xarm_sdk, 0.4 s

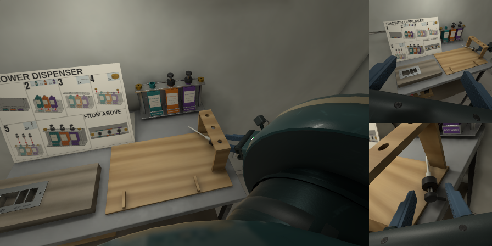R 309 -425 51, 87 20 -46, 18 -98 -8, 49. L 261 330 405, 62 -72 -32, -79 -59 -18, 110. Base. Head -40 44. Camera 92 -53 535, 55 -46 -69, -64 -77 0
right.set_servo_cartesian([309.4, -425.3, 50.8, -169.9, -62.1, 1.5])
right.set_gripper_position(380)
left.set_servo_cartesian([261.3, 330.5, 405.2, -151.0, -68.6, -80.3])
left.set_gripper_position(850)
base.move(0.0, 0.0, 0.0)
head.move(-40.1, 43.9)

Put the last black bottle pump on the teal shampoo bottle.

right.set_servo_cartesian([338.3, -417.3, 28.1, -169.9, -62.1, 0.8])
right.set_gripper_position(346)
left.set_servo_cartesian([261.6, 330.5, 405.1, -151.0, -68.6, -80.2])
base.move(0.0, -0.1, 0.0)
